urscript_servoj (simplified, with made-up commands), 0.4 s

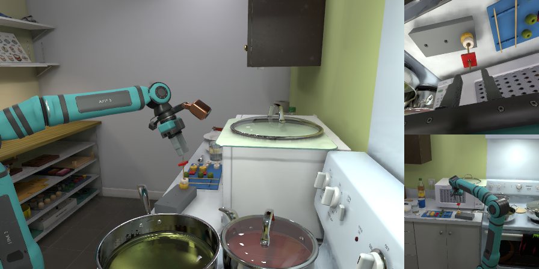R joints -36 -13 100 -21 78 54, 520 243 186, 41 -12 -90, 28 96 -1, 37. Base. Camera 643 -783 491, -5 97 -23, 100 5 -2
servoj([-0.6355, -0.2271, 1.7370, -0.3593, 1.3671, 0.9402])
rq_move(170)
set_base([0.000, 0.000, 0.0000])

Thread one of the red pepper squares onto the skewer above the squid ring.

servoj([-0.5249, -0.1532, 1.6406, -0.0873, 1.5628, 0.7076])
set_base([0.000, 0.000, 0.0001])
